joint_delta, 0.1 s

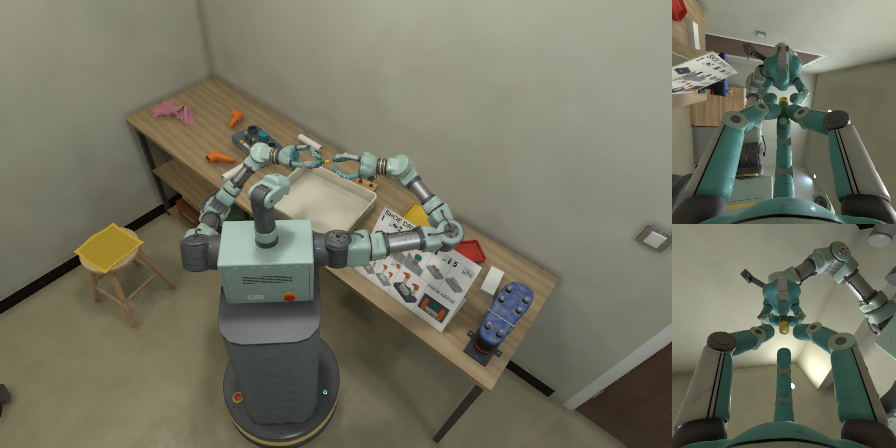R joints 80 89 -60 121 -36 53 32, 391 -242 428, 32 93 -16, -92 35 18, 26, tips 0 -21 147, 18 10 147, -19 11 146. L joints 61 5 -41 93 -74 64 -24, 416 -173 417, -37 -91 17, 65 -12 75, 8, tips 0 11 145, 11 -6 146, -10 -6 146. Torso joints 346. Base. Camera -775 -101 1429, 65 -9 -75, -8 -100 5

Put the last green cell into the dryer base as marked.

R500500500499500501500501t500500500i500500500m499500500 L500500500499500500499504t500481489i474514481m526513482 B528528435
